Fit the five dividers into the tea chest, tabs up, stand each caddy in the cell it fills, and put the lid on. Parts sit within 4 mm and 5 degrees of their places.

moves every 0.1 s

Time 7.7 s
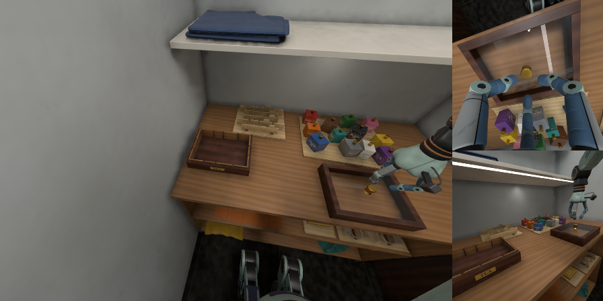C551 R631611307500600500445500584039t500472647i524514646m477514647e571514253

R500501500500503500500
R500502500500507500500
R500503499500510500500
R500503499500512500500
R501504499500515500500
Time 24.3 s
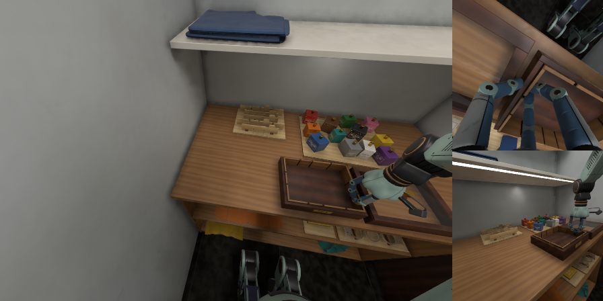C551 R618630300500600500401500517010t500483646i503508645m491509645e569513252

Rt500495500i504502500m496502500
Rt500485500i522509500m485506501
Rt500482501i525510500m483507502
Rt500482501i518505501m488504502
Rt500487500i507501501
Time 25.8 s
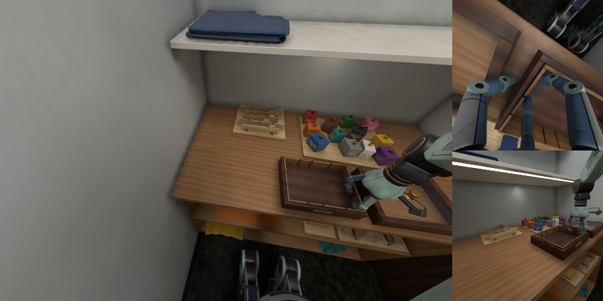C551 R619630301500600500401500517044t500469647i525515647m474515647e569514252

R500492499
R500485499
R500481500i501501500
R500482500i499501500
R500489500i498501500
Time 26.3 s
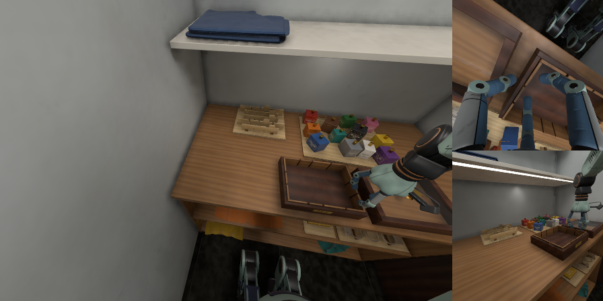C551 R618622300500600500401500517045t500470647i527515647m474515647e566512249

R500496500
hold
hold
hold
R496496505500503500500t500506500i495497500m504498500
R491493512500506500500
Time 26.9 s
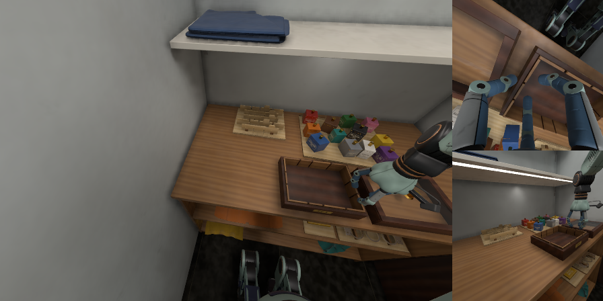C551 R617620302500600500402500520039t500473647i524514647m475514647e566512249

R485495519500509500500t500506500m504498500
R480498525501512500500t500505500i495497500m504497500
R475499532501516500500t500504500m504497500
R472500535501518500500t500501500i499499500m501499500
R472501536501518501500t500506498i493496497m507496497
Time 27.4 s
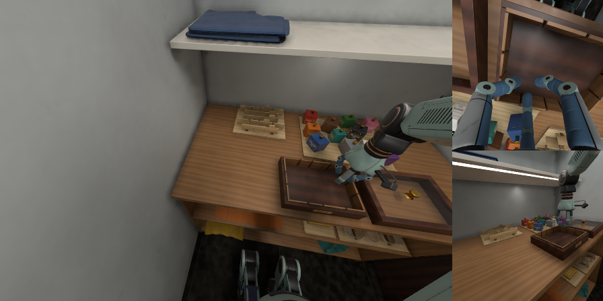C551 R605620318501600501411500545028t500479647i519511647m480511647e565513252

R471500536502518501500t500501500i499500500m502499500
R471500537502519501500
R471500537501519501500i502501501
R471500537501519501500
R472500537502518500500
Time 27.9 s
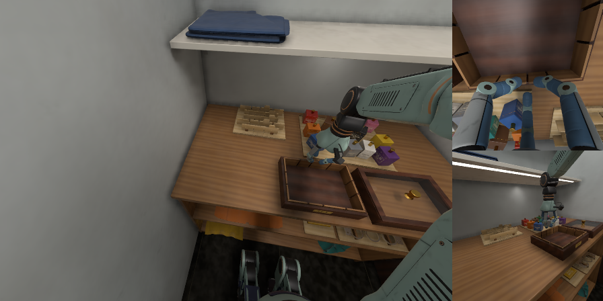C551 R590620338501600503432499573024t500480647i517510647m482510647e564517262

R471500536502518501500
R471500537501519501500
R471500537501519501500
R471500537502518501500
R471500537502518501500
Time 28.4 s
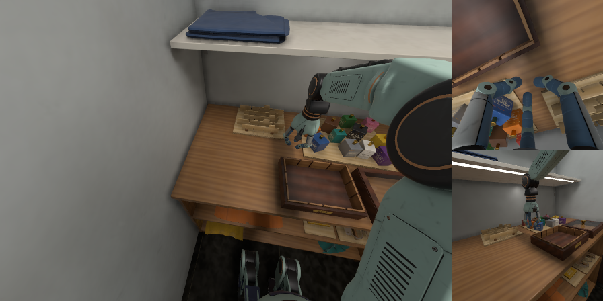C551 R574620359501600504461497592024t500480647i518510647m482510647e561525274

R472500537502519501500
R471500536502519501500
R471500536502518501500
R471500537502518501500
R472500537502518502500
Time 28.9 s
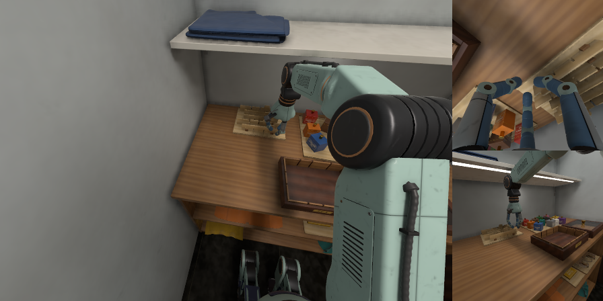C551 R559619379502600506494494600024t500480647i518510647m482510647e556537288

R473501535502518502500
R475501532502516501500
R479503527502514501500
R482506523501511501500
R490509514500506501500
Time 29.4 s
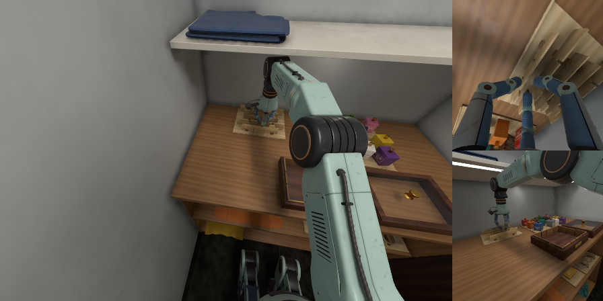C551 R547621394502600507520493598024t500480647i518510647m482510647e550556301

R496511506500503500500
R499507501
hold
hold
hold
hold
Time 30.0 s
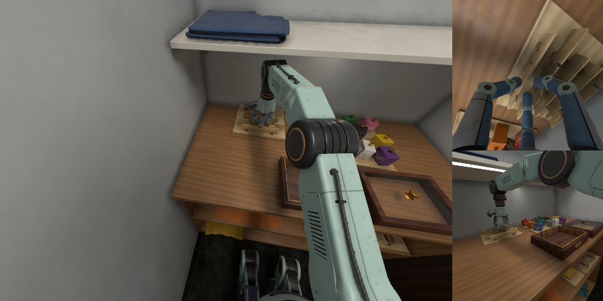C551 R547624395502600507522492597024t500480647i518510647m482510647e549559303

R501503500500499500500t500505500i496498500m504498500
R501507501500498500500
R500510501500498500500t500506500i496498500m505498500
R500512500t500506500i496497500m505498500
R500510500t500505500i496498500m505497500
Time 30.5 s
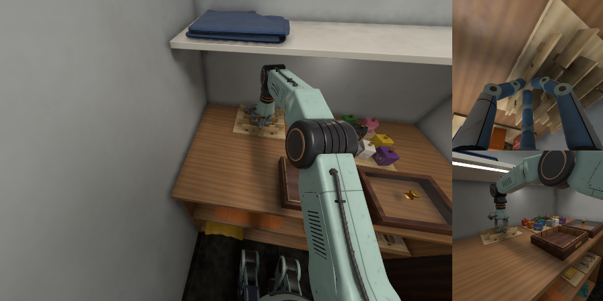C551 R547629395502600507520493598012t500488647i513507647m488507647e550560303

R500507500t500506500i496497500m505497500
Rt500501500i495497500m505497500
R500501500m500499499
Rt500500499i495496499
Ri494496499
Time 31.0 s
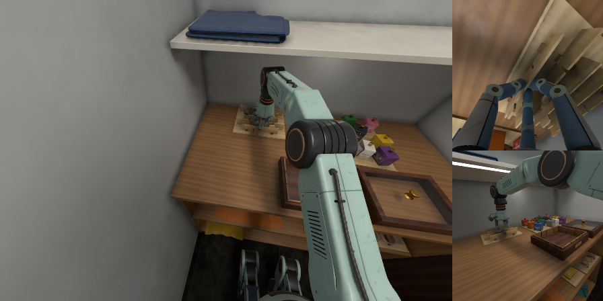C551 R547630395502600507520492598006t500488648i508505647m490506646e550560303

R500500497t500506498i495497497m506496498
R499500494t500510496i492495494m510494496
R498500491
R497500488i493493494m508493495
R497500484i494493495
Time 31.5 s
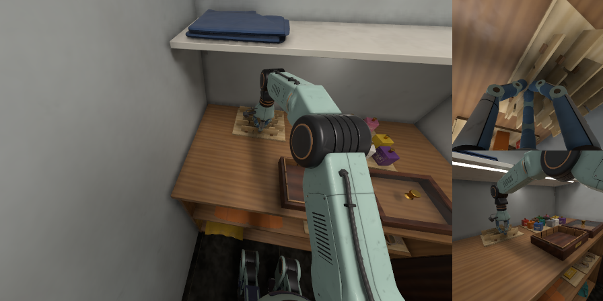C551 R546630390502600507519492598002t500490647i506506646m493506646e550554300

R497500481
R496499478i494493496
R496500475
R496500474
R495500475
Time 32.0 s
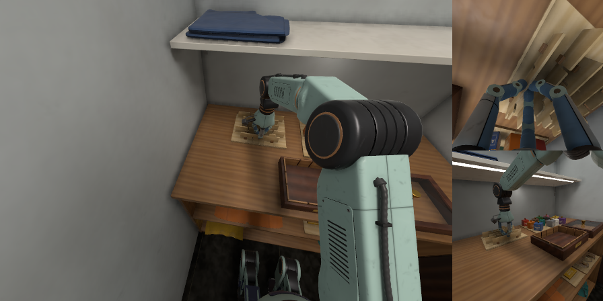C551 R544630378502600508520492598002t500490647i506506646m493506646e550541292

R495500477
R496500480
R497500483
R498500486
R499500490
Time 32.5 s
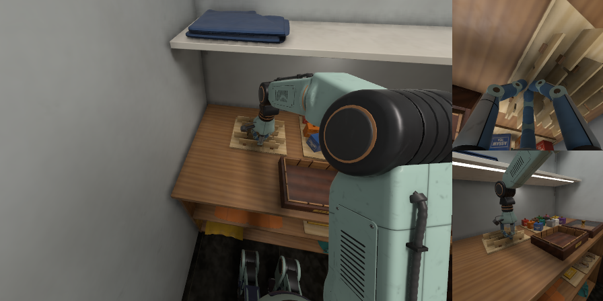C551 R542630369502600508519492598002t500490647i506506646m493506646e550533284

R499500493
hold
hold
hold
Rt501506497i496495497m505495497
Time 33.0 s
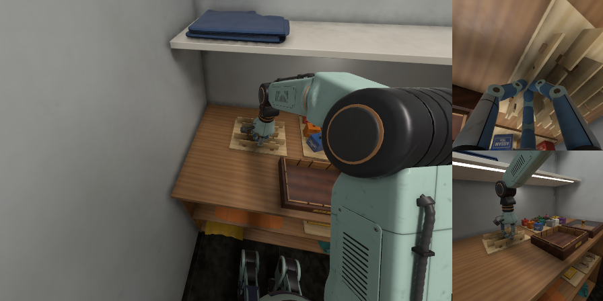C551 R542630367502600507520493598002t500490647i506506646m493506646e550532283

Rt500502499i499498499m502498499
R500499500t500499500i501501500m499501500
Rt500497500i503502500m497502500
Rt500495500i504502500m495502500
Rt500490499i511505500m489505500
Rt500492499i509504500m491503500
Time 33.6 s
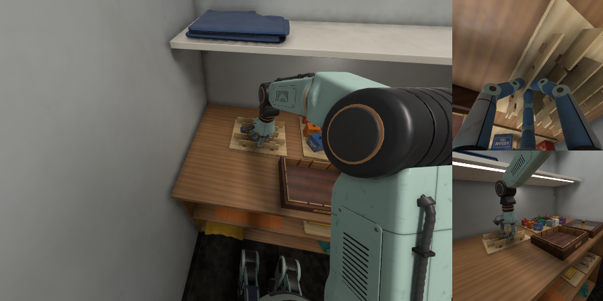C551 R542629367502600507520493598014t500484647i511508647m488508646e550532283

Rt500496499i507502500
hold
hold
R500499500
R500495500
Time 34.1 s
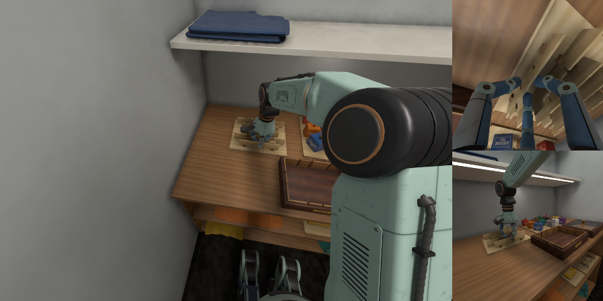C551 R542629367502600507520493598025t500479646i518510647m482510646e550532283

R500490500
R500487500
R500487499
R500492500
R500497500
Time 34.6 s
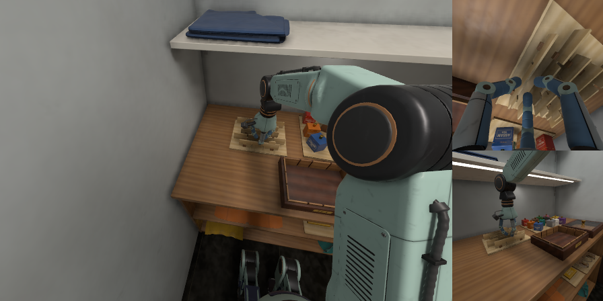C551 R542624367502600507520492598025t500479646i518510647m482510646e550530282

hold
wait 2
R503492504499499501500t500502500i497498499m502499500
R507486510498499501500t500505498i493496497m506496497
R514489518497500500500t500501499i498499499m502499499
R518496522496500500500t500498501i502501501m499501501
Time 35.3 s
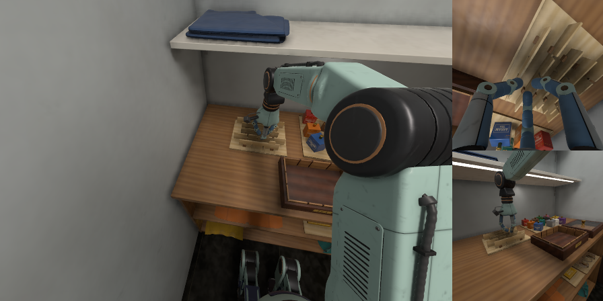C551 R545620371501600505519495598017t500483645i514508645m486508645e551533285

R515501519496499501500m497502502
R509503512497500501500
R504502505
hold
R500500500
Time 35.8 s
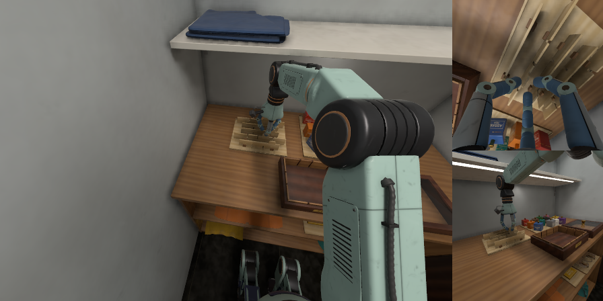C551 R550620377500600500519500598024t500479647i517510647m483510646e552540291

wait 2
R500503500t500505500i496498500m504497500
R500507500
R500511500t500506500i496498500m504497500
R500512500t500505500i496497500m505498500
R501510500t500505500i496497500m504498500
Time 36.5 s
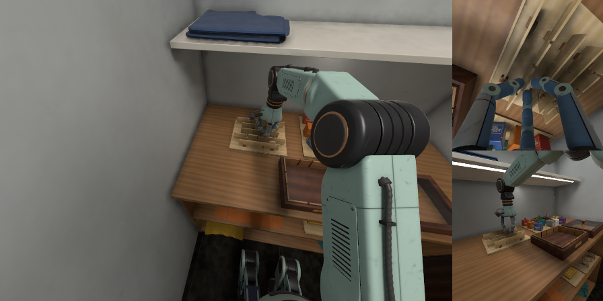C551 R550624377500600500519500598013t500486647i513507647m487507647e552541292

R501506500t500505500i495497500m505498500
R500503500i495497500m505497500
Rt500502499i498499499m501499499
Rt500510494i489493492m510493492
R500499500t500519488i480487484m520487484
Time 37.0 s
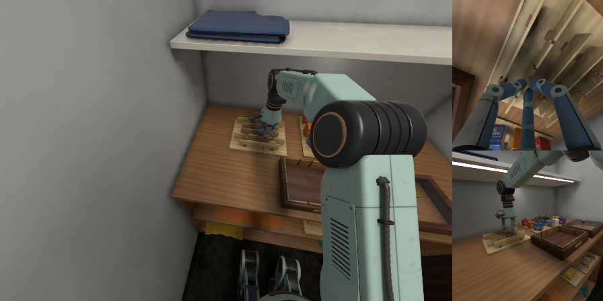C551 R550626377500600500519500598003t500489647i507506646m493506646e552542292

R500490500t500524484i476484479m524484479
R500481500502500499500t500522485i478484481m522484481
R500479499506500499500t500522486i479484482m521484482
R500481499511500498500i477485481m523485481
R500479498515500497500
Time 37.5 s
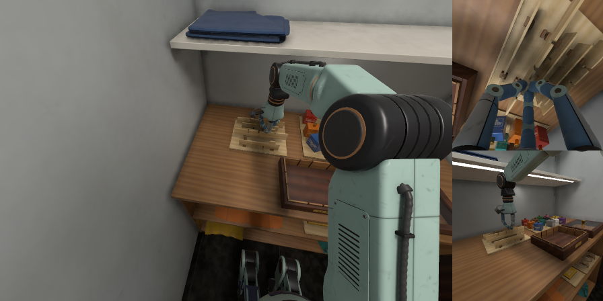C551 R550618377502600509519491598000t500491646i505505644m495505644e552535286

R500477497516500497500
R503477492514500498500
R509479485509499498500
R518487474498500499500
R525495465487500500500
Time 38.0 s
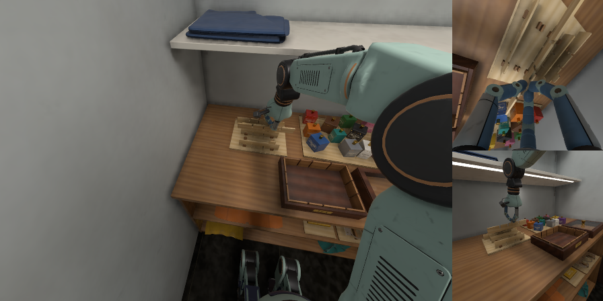C551 R554607371506596526518473595000t500491646i505505644m495505644e554521271

R528500460482500501500
R529501458483500501500
R530501455487500501500
R531500455491499500500
R530500455494499499500
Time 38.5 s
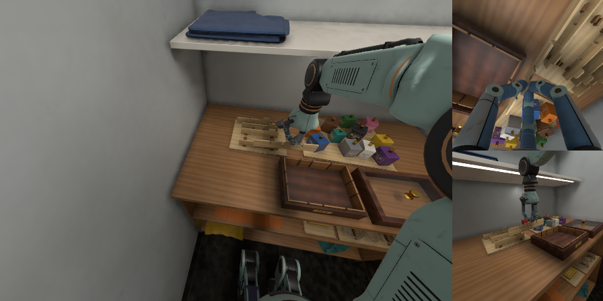C551 R569607347504600503517497598000t500491646i505505644m495505644e558517263

R530500455496500498500
R530500454498500498500
R530500455498500498500
R529500457499500498500
R527500460499499498500
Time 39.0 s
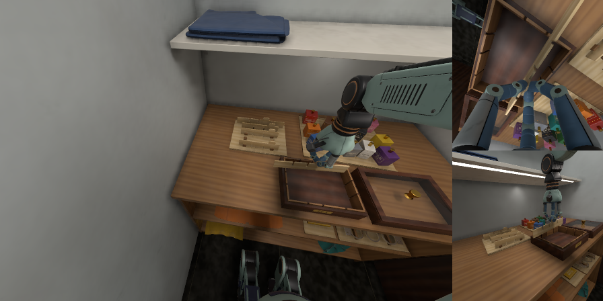C551 R585607322507600500517499599000t500491646i505505644m495505644e558510246

R522500466499499498500
R518500473
R512501482499500499500
R507502489499500499500
R504502494
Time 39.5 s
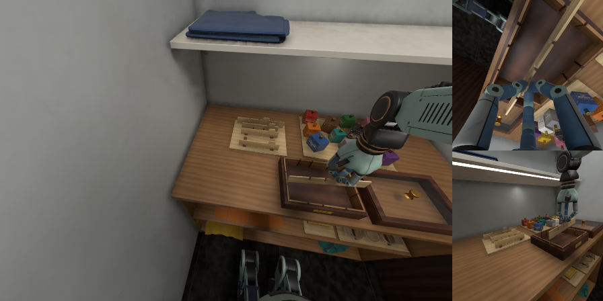C551 R593608309509600499516500599000t500491646i505505644m495505644e556508238

R502501497
hold
hold
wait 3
R500501500
R501503500500500501500
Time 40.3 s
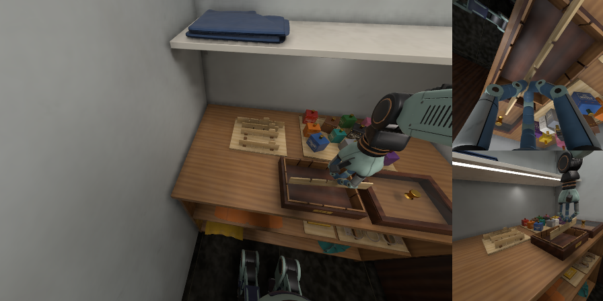C551 R594608309509600499516500599000t500491646i505505644m495505644e556507238

R501504500499501502500
R501505500499501502500
R500505500
R500506499500500501500
R500506500
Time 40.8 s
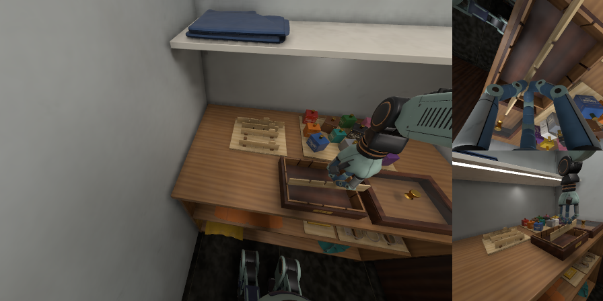C551 R594611308506600498517501599000t500491646i505505644m495505644e557508240

R500506500
R500505500
R500505500
R500505500
R500506500
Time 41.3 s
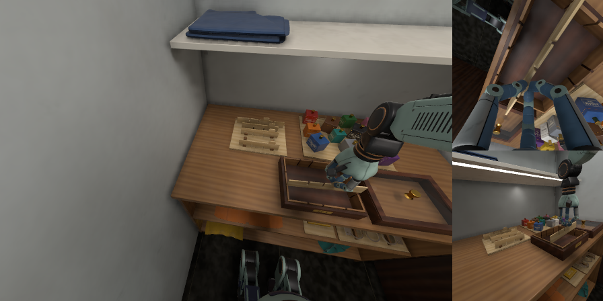C551 R594614308506600498517501599000t500491646i505505644m495505644e557508241

R500506500
R499506500
R498505500
R499505500
R500505500
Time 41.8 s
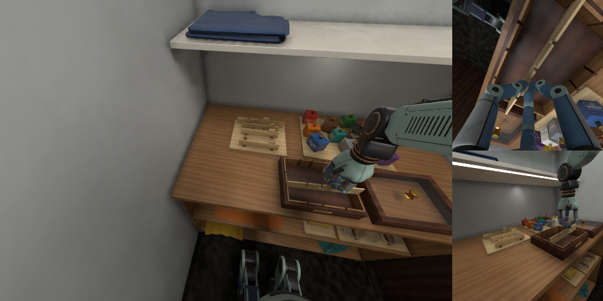C551 R594617308506600498516501599000t500491646i505505644m495505644e558509243

R499506501
R499506501
R499506500500500501500
R501505500501500502500
R502505500501500503500
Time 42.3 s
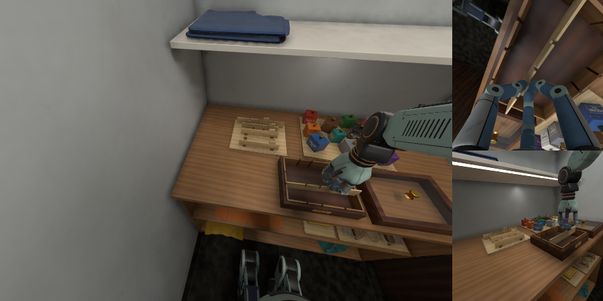C551 R594620309504600498516501599000t500491646i505505644m495505644e559509244

R502505500501500504500
R502505500500500504500
R502505499500500504500
R502505500501500503500
R501505500
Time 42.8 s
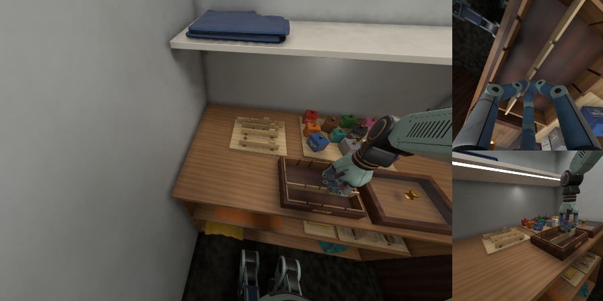C551 R595622308498600499516501599000t500491646i505505644m495505644e560510246

R500506500
R500506500
R500506500
R500506499
R500505500
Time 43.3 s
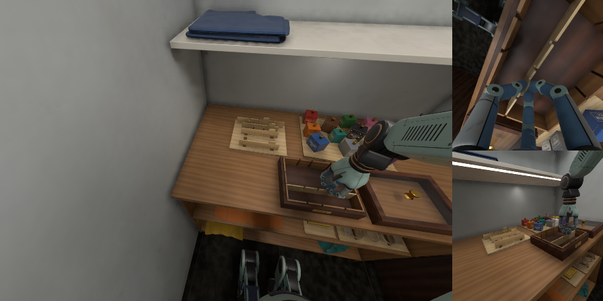C551 R595626308498600499516501599000t500491646i505505644m495505644e561511248

R501503500
hold
hold
R500500500
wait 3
Rt500519488i479486483m520486483
Rt500509495i490493493m510493493
R501501500t500499500i501500500m499500500
Rt500498500i503501500m497501500
Rt500496500i505502500m495502500
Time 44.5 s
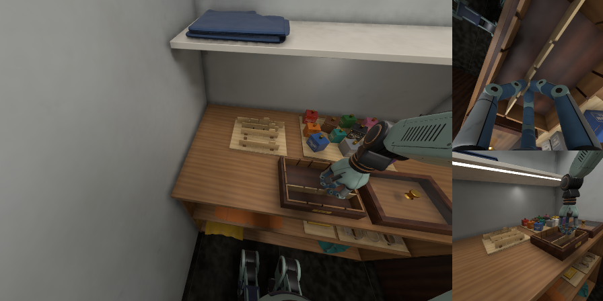C551 R595626308498600499516501599004t500489646i507506645m493506645e561511248

Rt500490500i510504501m490504501
Rt500489500i512505501m488505501
Rt500493501i508503502m491503502
R500499500
R499492501m499500501
